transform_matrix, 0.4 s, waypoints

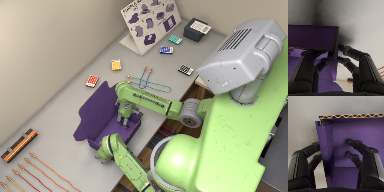R 489 -111 798, 0 -1 -100, -4 100 -1, 50, tips 19 -33 146, 18 33 147, -18 32 147, -18 -33 147. L 468 102 815, 37 -10 -92, 0 99 -11, 5, tips 18 10 142, 18 -11 142, -18 -11 144, -18 9 143. Base. Camera 1 453 2043, 33 -48 -81, -83 -56 0
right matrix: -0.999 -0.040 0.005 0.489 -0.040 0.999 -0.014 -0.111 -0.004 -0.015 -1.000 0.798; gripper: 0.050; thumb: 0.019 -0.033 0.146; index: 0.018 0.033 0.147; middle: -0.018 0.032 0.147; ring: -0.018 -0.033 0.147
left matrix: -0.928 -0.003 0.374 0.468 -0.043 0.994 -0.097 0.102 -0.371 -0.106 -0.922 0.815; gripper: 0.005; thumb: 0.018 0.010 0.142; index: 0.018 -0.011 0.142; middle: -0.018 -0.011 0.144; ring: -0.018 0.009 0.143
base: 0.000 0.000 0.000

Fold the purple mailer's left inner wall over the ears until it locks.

right matrix: -0.999 -0.042 0.003 0.486 -0.042 0.999 -0.033 -0.112 -0.001 -0.033 -0.999 0.789; gripper: 0.054; thumb: 0.019 -0.032 0.146; index: 0.018 0.037 0.149; middle: -0.018 0.034 0.147
left matrix: -0.929 -0.022 0.370 0.468 -0.043 0.998 -0.050 0.101 -0.368 -0.063 -0.928 0.805; gripper: 0.000; thumb: 0.019 -0.002 0.137; index: 0.018 0.001 0.136; middle: -0.018 0.014 0.130; ring: -0.018 -0.013 0.131
